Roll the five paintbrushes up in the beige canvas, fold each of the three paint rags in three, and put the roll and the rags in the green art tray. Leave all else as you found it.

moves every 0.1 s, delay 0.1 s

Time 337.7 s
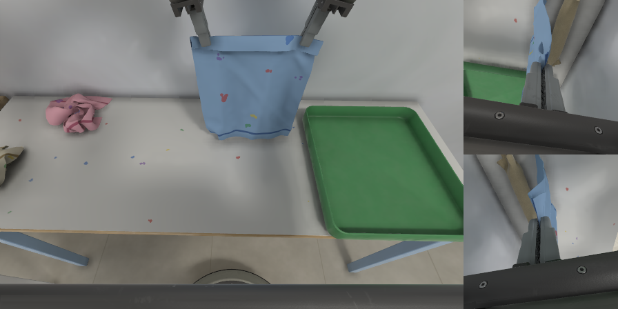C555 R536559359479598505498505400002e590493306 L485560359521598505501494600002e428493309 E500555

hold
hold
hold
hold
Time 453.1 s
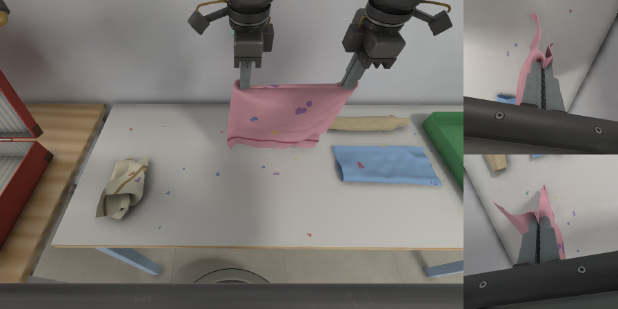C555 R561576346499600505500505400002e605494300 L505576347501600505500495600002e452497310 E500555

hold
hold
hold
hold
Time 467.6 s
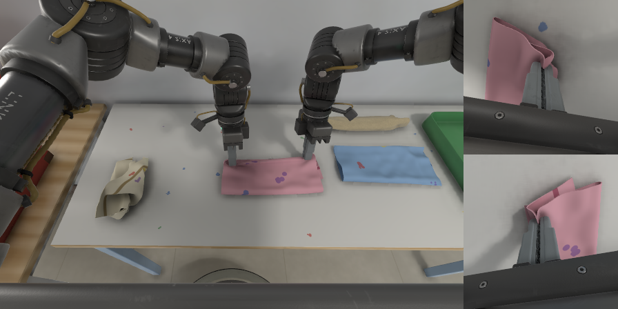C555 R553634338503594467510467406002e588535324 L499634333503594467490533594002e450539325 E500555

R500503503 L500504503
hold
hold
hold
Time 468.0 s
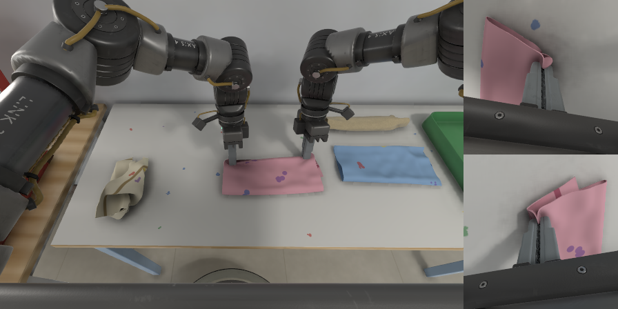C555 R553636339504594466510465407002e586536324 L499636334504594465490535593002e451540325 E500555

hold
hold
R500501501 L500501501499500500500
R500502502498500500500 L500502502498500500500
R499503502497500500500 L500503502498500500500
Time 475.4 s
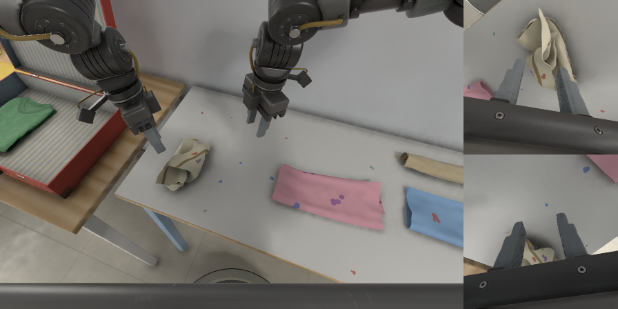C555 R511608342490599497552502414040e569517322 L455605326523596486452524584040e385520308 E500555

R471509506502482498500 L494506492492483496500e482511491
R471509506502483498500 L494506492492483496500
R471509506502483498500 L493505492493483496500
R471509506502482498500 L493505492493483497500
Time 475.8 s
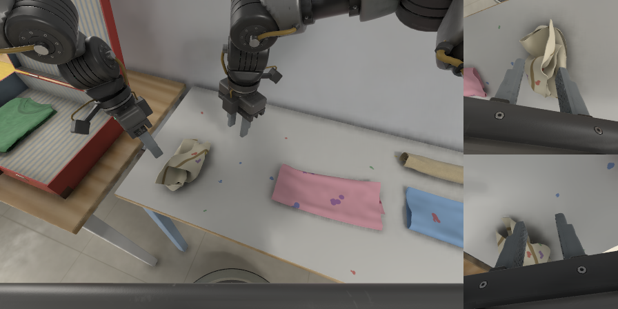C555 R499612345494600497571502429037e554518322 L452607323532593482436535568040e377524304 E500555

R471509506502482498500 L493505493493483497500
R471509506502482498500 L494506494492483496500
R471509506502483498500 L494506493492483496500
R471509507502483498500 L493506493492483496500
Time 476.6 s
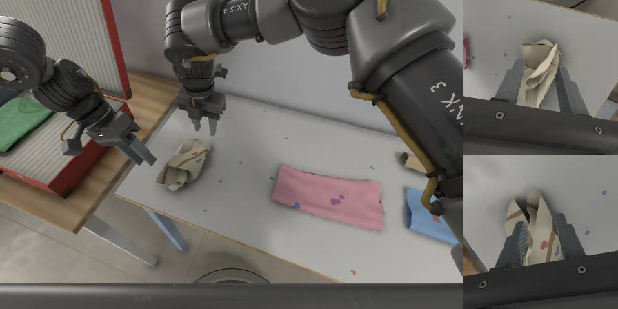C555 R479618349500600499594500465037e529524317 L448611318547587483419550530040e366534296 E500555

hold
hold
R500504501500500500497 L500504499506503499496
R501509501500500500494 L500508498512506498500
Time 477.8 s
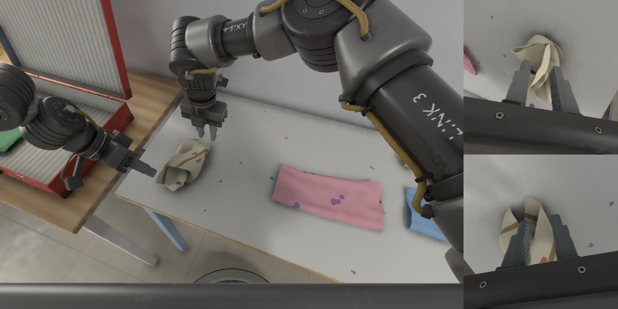C555 R481627350500600500594500466027e529531319 L448619316551585508430536561025e358541288 E500555

R500517500 L509515502
R500517500 L509515502
R500517500 L509514501
R500515500 L508513501
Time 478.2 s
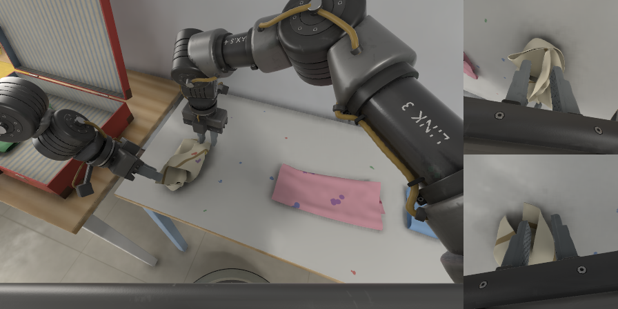C555 R481634350500600500594500466027e529538320 L452625317552585510431534564025e360546292 E500555

R500511500 L506508501
R500504500
hold
hold
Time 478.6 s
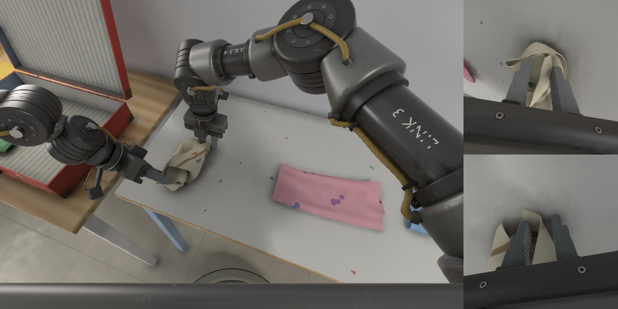C555 R481637350500600500594500466027e529540320 L454628317552585510431534564025e362547293 E500555

hold
hold
hold
L500500500
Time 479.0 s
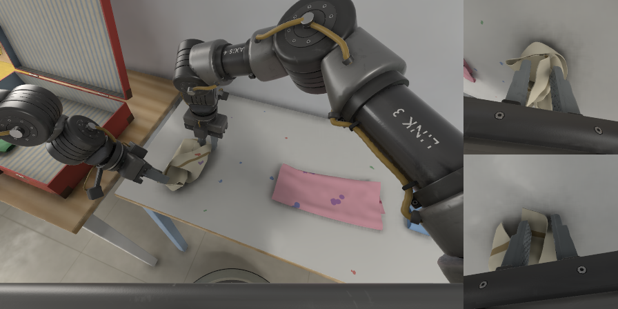C555 R481637350500600500594500466027e529540320 L454628317552585511431534564025e362547293 E500555

hold
R501500500500500500495 L500500500500500500495
hold
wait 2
R500500499500500500495 L500500500500500500495
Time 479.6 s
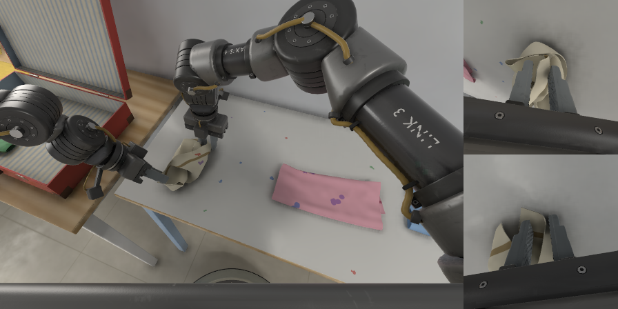C555 R481637350500600500594500466022e529540320 L454628317552585511431534564020e362547293 E500555

hold
hold
R501500500
R501500500500500500495 L500500500501500500495
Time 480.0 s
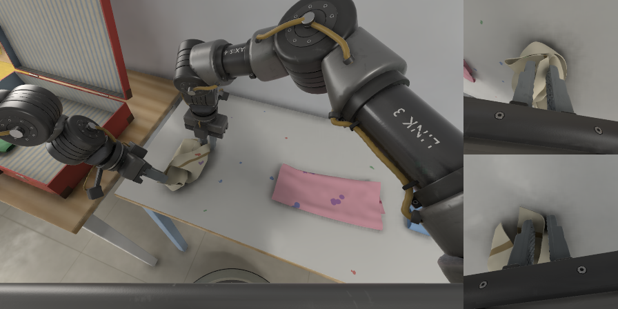C555 R481637350500600500594500466017e529540320 L454628317552585511431534564015e362547293 E500555

hold
L500499500500500500500
hold
hold
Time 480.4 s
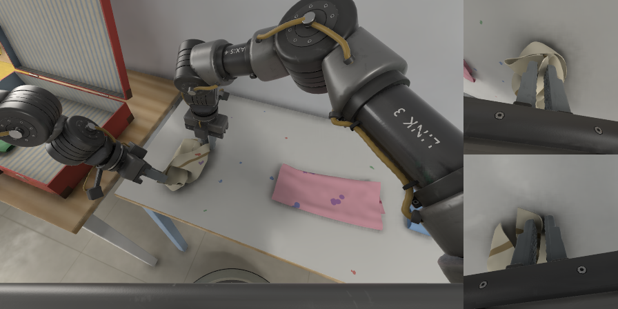C555 R481637350500600500594500466012e529540320 L454628317552585511431534564010e362547293 E500555

hold
R501499500500500500503
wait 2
R500500499500500500496
hold
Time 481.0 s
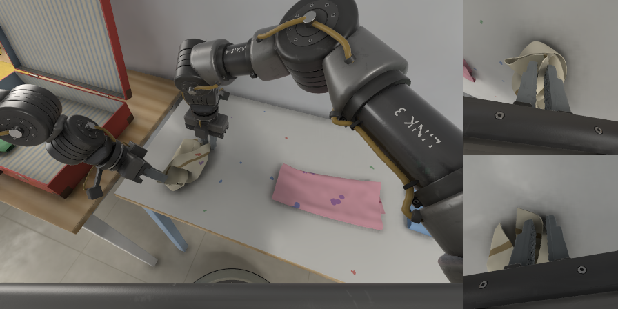C555 R481637350500600500594500466015e529540320 L454628317552585511431534564010e362547293 E500555

R500500500
hold
R500500500
hold
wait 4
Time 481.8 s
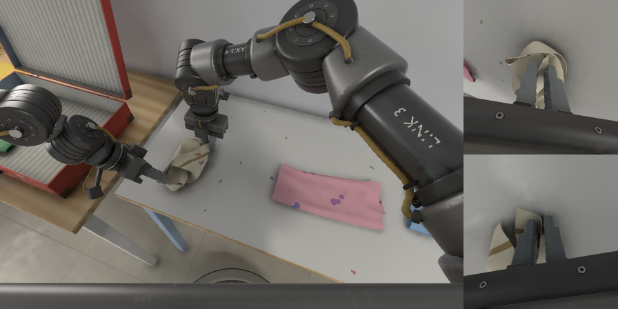C555 R481637350500600500594500466011e529540320 L454628317552585511431534564010e362547293 E500555

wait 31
R500500500500500500497 L500500499500500500497
hold
R501500500
R501500500500500500497 L501500500500500500497
hold
R500500500500500500506 L501500500500500500506
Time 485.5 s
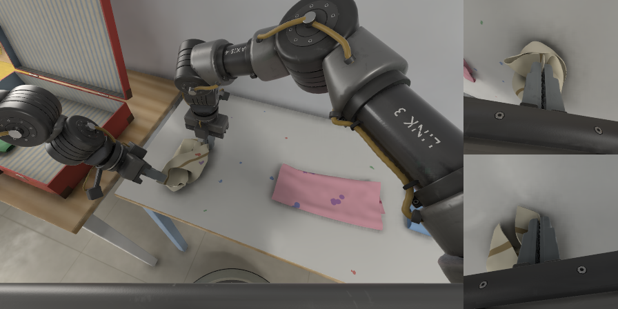C555 R482637350500600500594500466002e529540320 L454628317552585511431534564002e362547293 E500555

R500500499500500500497 L500500500500500500497
R500500499500500500497
L500500500500500500497
R501499500
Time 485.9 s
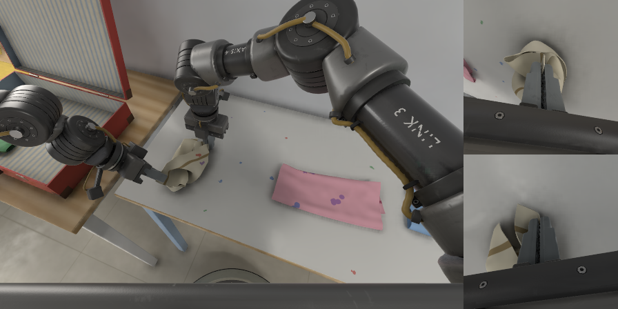C555 R482637350500600500594500466002e529540320 L454628317552585511431534564002e362547293 E500555

hold
hold
R500500500500500500504
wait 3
R503488499500503500500 L499489501
R506475498500505500500 L498478502
R509466498500506500500 L498471503e497478496
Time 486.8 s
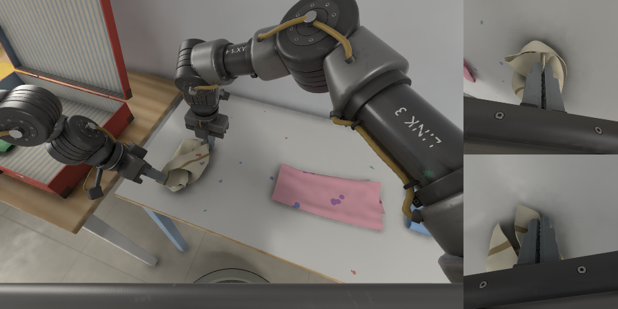C555 R482635350500600500593500464002e532537321 L454625317552585511431534564002e361545292 E500555

R509467497500507501500 L499472503500501501500
R510466499500511501500 L499471507502504503500
R511467500500514501500 L501471512503508505500
R512466501499516500500 L502470515504510507500
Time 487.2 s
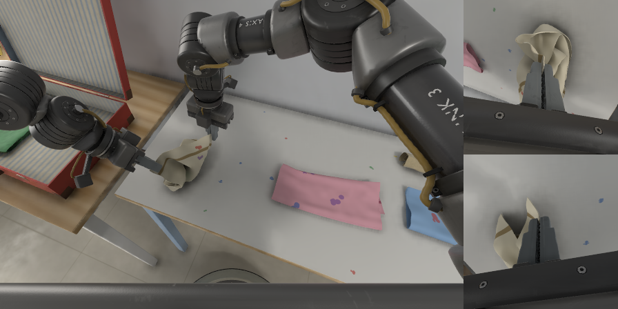C555 R485623349499600500589501455002e536531322 L453616319551585511432533565002e361539292 E500555

R513466502499517500500 L503470515504511508500
R512466502500518501500 L502470514504511508500
R512466502500518501500e516476496 L502470514504511508500e518469509
R512466501500517501500e514474495 L502471514504511508500e518469507
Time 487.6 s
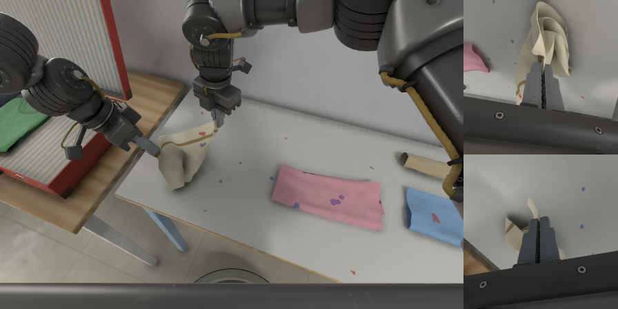C555 R490610350499600500577501436002e543523322 L453604324544589508439523576002e367528296 E500555

R512465501499517501500e512472492 L502470514504511507500e519470506
R512465501500517501500e512473492 L501470515504511507500
R512466502500517501500e511474491 L502470515504511508500
R512467501500517500500e510475490 L502471515504510508500
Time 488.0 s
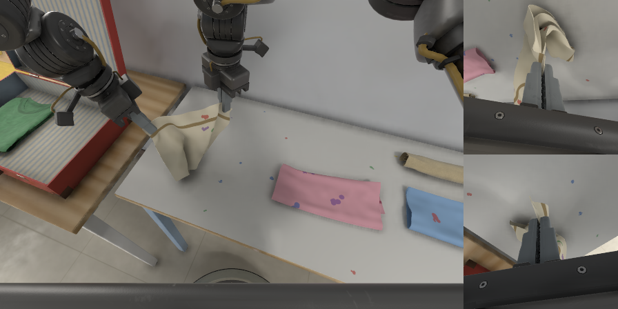C555 R495595351497600501558503418002e550510318 L454591331535593507451512586002e376514299 E500555

R513467501500517501500e509475490 L503471515504511507500
R513468500500516501500e512477490 L506471517504513506500
R513470498500516501500e513478490 L510473518503515505500
R513472497500517501500e512478489 L513474520503515505500
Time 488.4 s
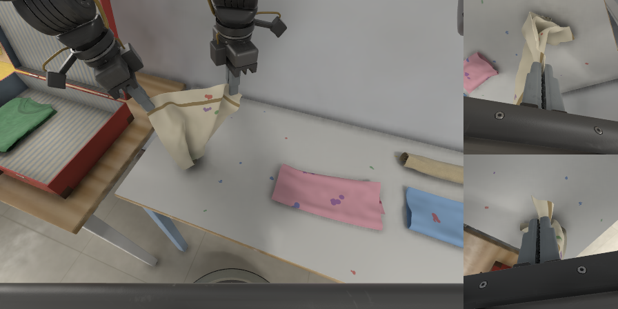C555 R499583351496600502540503409002e553502315 L455581336529596507463504593002e382507300 E500555

R513472497501517501500e512479488 L514474521503515505500
R513472497501516501500e512480487 L513473520503515504500
R513471497501516501500e511479486 L513473520502516504500
R513471497501517501500e510479486 L513473520502516504500
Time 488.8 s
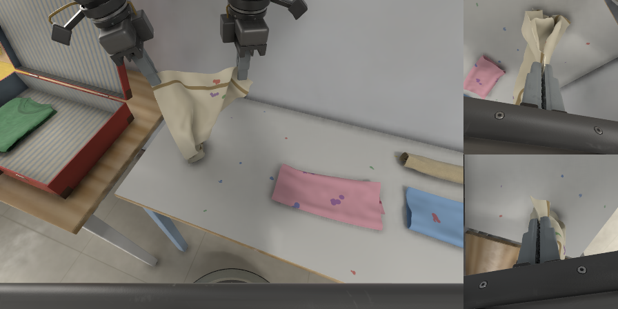C555 R505571350495600504516505401002e559492309 L460569345524597505485499599002e397496302 E500555

R513471497501517501500e509480485 L514474521503516504500
R513472497500516501500e508480484 L513474520503516504500
R513471497500516501500e508482484 L513473520503516505500
R513472496501516501500e508484486 L513473520503515505500
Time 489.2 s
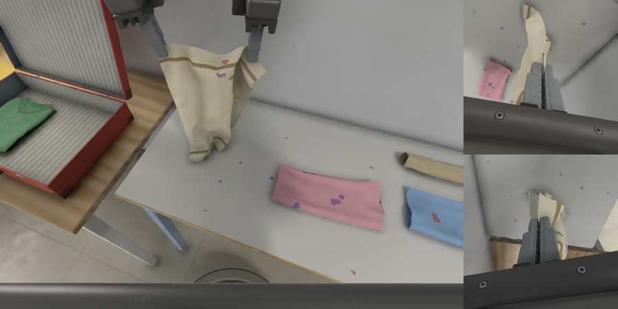C555 R510560349495600506494505400002e563484303 L465559353519598503507496600002e412489303 E500555

R513472497501517501500e507484484 L513474521503516504500
R514471497501517501500e505482482 L513474521503516504500
R512473497501515501500e503484483 L512476520503515504500
R508482498501510500500 L508483513502510503500
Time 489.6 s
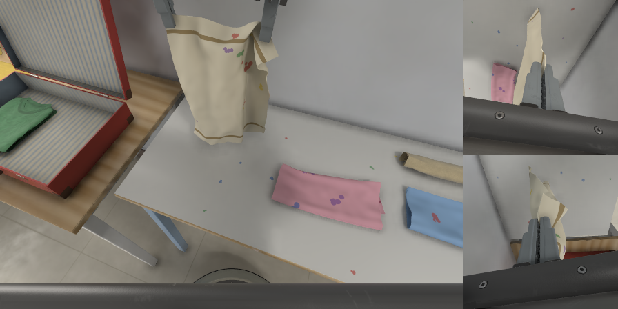C555 R515549348495600508472507404002e566478297 L470549361514599502528494596002e432483302 E500555

hold
L500499501
hold
hold
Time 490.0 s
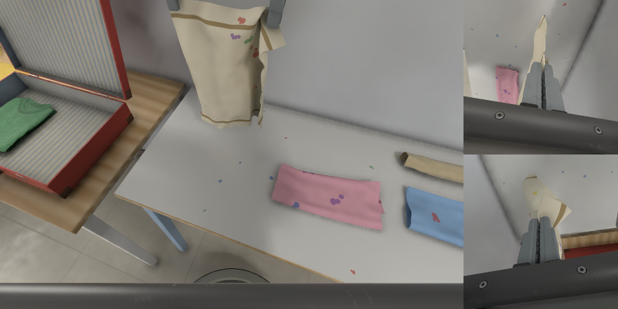C555 R517545347496599509466507406002e565477296 L472545364512599503534493594002e437483301 E500555

hold
hold
R501499499 L501500499
L500500499
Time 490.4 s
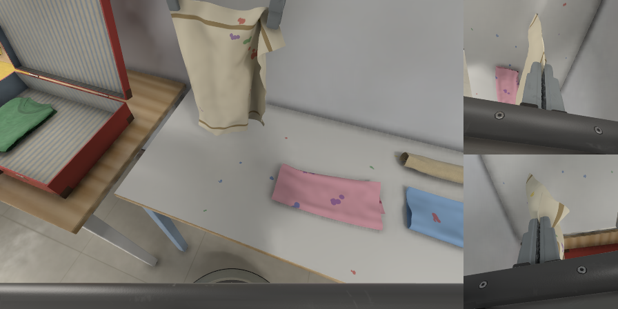C555 R517546347496599509466507406002e565477296 L472545364512599503534493594002e437483301 E500555

hold
R501500500
R501500500
hold
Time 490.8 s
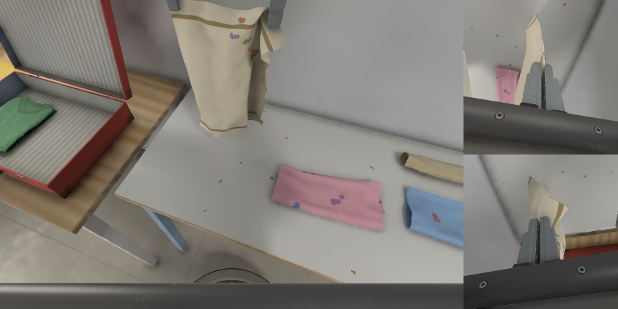C555 R517545347496599509466507406002e566477296 L472545363512599503534493594002e437483301 E500555

hold
hold
hold
hold
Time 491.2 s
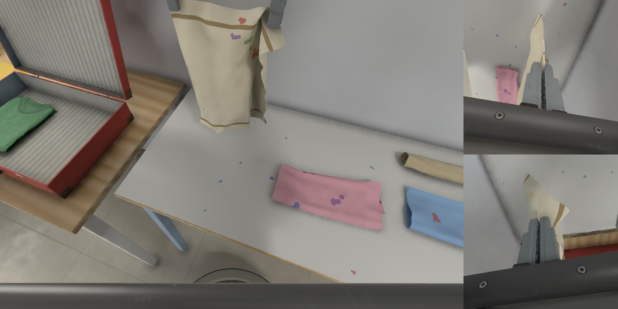C555 R517545347496599509466507406002e566477296 L472545363512599503534493594002e437483301 E500555

hold
hold
hold
hold
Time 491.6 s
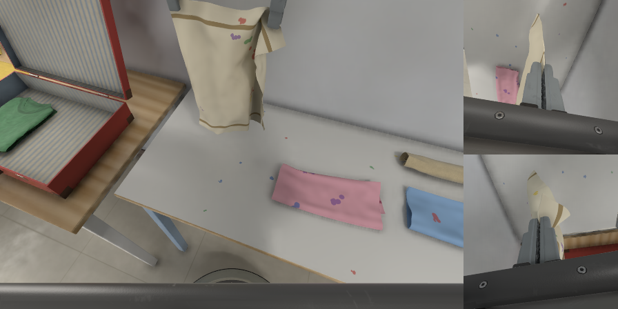C555 R517545347496599509466507406002e566477296 L472545363512599503534493594002e437483301 E500555

hold
hold
hold
hold
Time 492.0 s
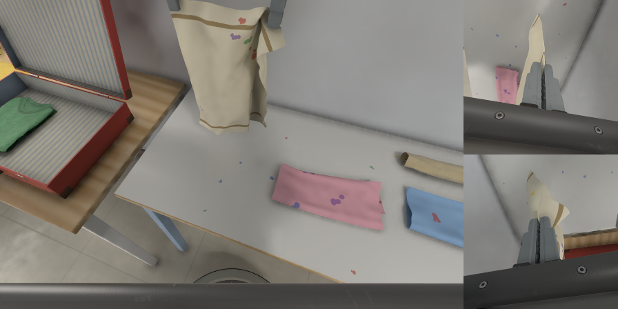C555 R517545347496599509466507406002e566477296 L472545363512599503534493594002e437483301 E500555

hold
hold
hold
hold
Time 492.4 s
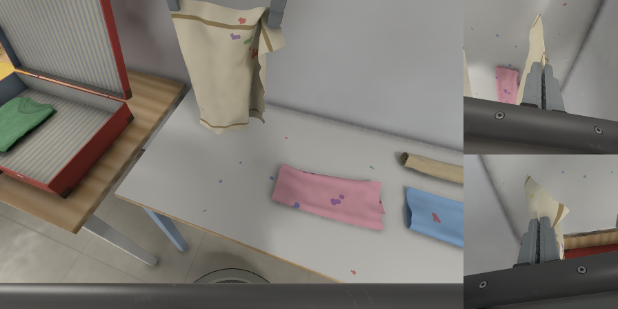C555 R517545347496599509466507406002e566477296 L472545363512599503534493594002e437483301 E500555

hold
hold
hold
hold
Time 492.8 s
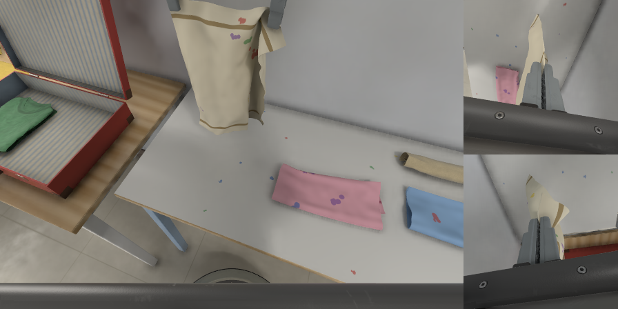C555 R517545347496599509466507406002e566477296 L472545363512599503534493594002e437483301 E500555

hold
hold
hold
hold
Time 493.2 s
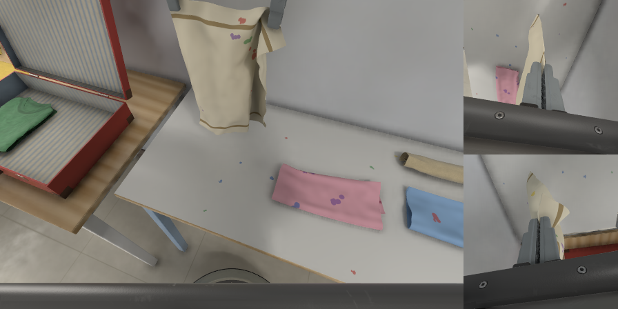C555 R517545347496599509466507406002e566477296 L472545363512599503534493594002e437483301 E500555

hold
hold
hold
hold
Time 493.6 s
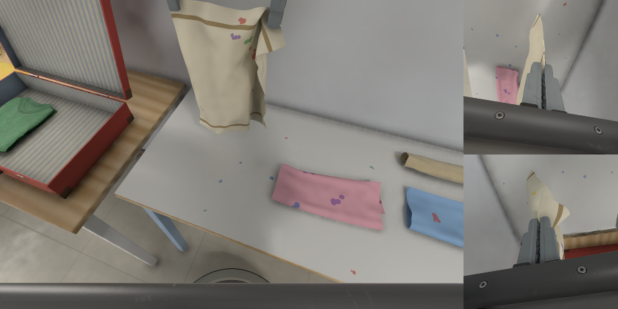C555 R517545347496599509466507406002e566477296 L472545363512599503534493594002e437483301 E500555

hold
hold
hold
hold
hold
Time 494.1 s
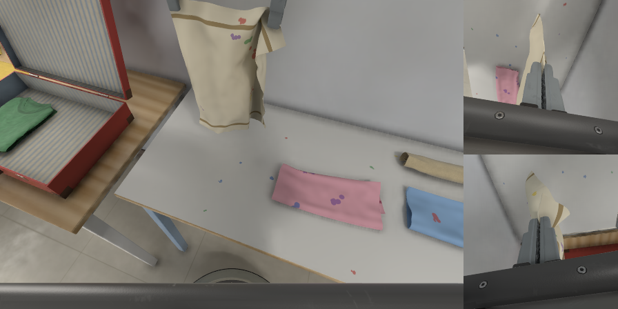C555 R517545347496599509466507406002e566477296 L472545363512599503534493594002e437483301 E500555

hold
hold
hold
hold
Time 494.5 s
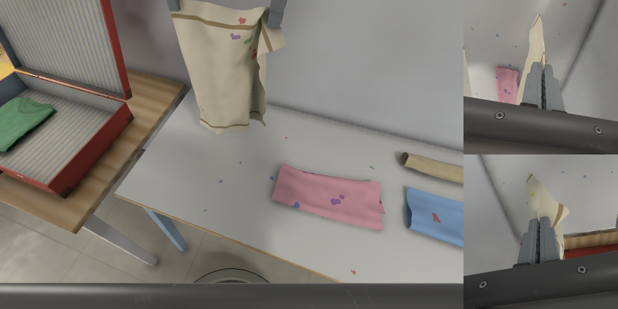C555 R517545347496599509466507406002e566477296 L472545363512599503534493594002e437483301 E500555

hold
hold
hold
R501504499498501495500e481496497 L500504500498500495500
R502508499495501489500e461496494 L500508500496501489500
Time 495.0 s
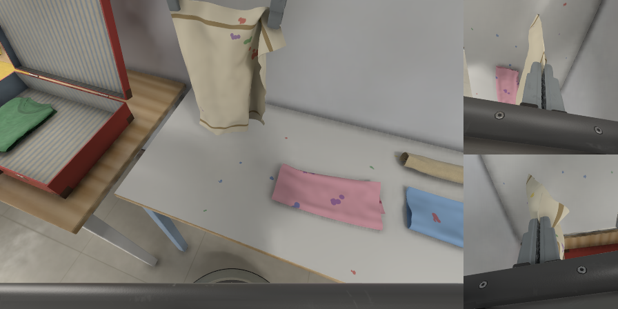C555 R517545347496599509466507406002e566477296 L472545363512599503534493594002e437483301 E500555

R500511499494501485500e447499494 L498511500495501485500
R498510500495501484500 L496511500495501485500
R500510500495501484500 L498511500495501485500
R504509499495501485500 L501509500495501486500
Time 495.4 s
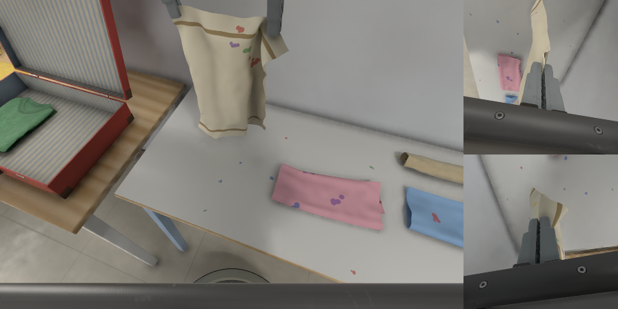C555 R518549347513599502466507406002e549477293 L472549363528596497534493594002e426488305 E500555

R503507499496501490500 L502506500496501491500
L501502500
hold
R503499499
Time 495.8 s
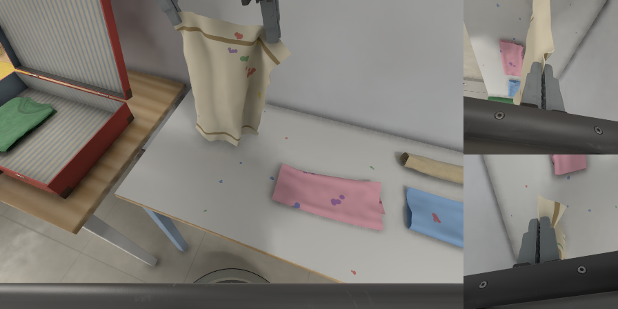C555 R518552347527596497466507406002e534481292 L472552364540591492534493594002e418493307 E500555

hold
hold
hold
hold
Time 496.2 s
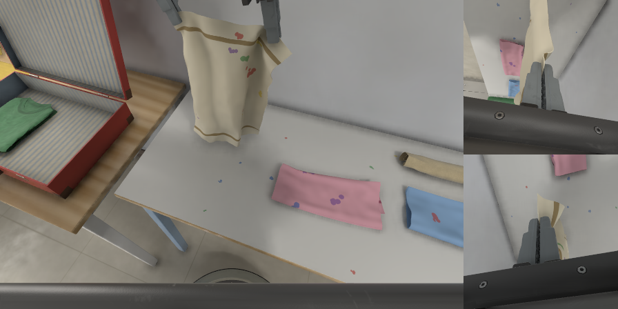C555 R518552347527596497466507406002e534481292 L472552364540591492534493594002e418493308 E500555

R502500499
R505499498
R506499497
R506500497
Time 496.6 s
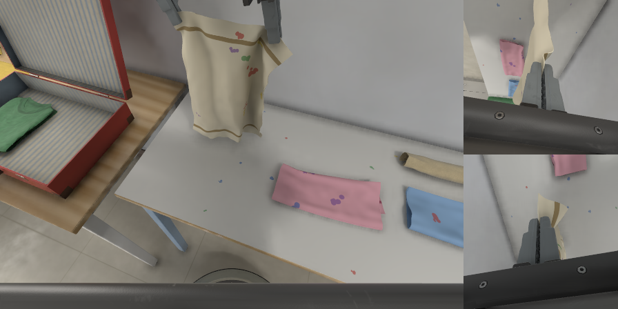C555 R519552347527596497466507406002e536480292 L472552364540591492534493594002e418493308 E500555

R506501498e508495498
R506500498
R507499497
R500500500 L500500500
